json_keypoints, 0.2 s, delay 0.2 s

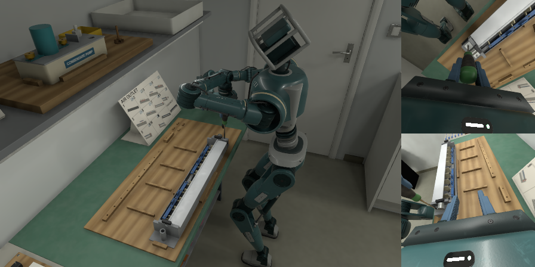R 440 -19 1017, 0 87 -50, 100 0 0, 44. L 269 40 1039, -1 1 -100, 82 57 0, 29. Base. Camera -116 1262 1828, 32 -75 -58, -93 -37 -3
{"right": {"points": [439.9, -123.1, 1076.3, 407.4, -19.0, 1016.7, 471.7, -18.9, 1016.5]}, "left": {"points": [270.5, 39.2, 1159.2, 289.3, 54.1, 1039.1, 249.4, 26.1, 1039.3]}, "base": [0.0, 0.0, 0.000]}

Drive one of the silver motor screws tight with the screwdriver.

{"right": {"points": [440.1, -123.2, 1075.7, 407.5, -19.1, 1016.2, 471.8, -19.0, 1016.0]}, "left": {"points": [269.6, 35.9, 1154.1, 277.6, 34.8, 1033.9, 258.7, 41.5, 1034.3]}, "base": [0.1, -0.2, 0.000]}
